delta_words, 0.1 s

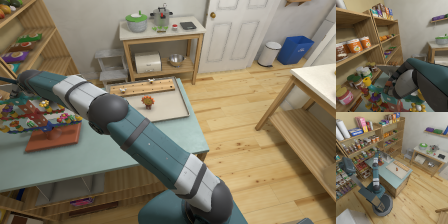R -642 435 491, -78 60 -18, -23 0 97, 8, tips 15 31 125, 16 61 126, 7 45 63. Base. Head -23 49. Camera 776, 0 75 66, 100 0 0

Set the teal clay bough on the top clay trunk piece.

R right 0 tipaway 0 open 19t500485499i499516499m500501504 B500500500
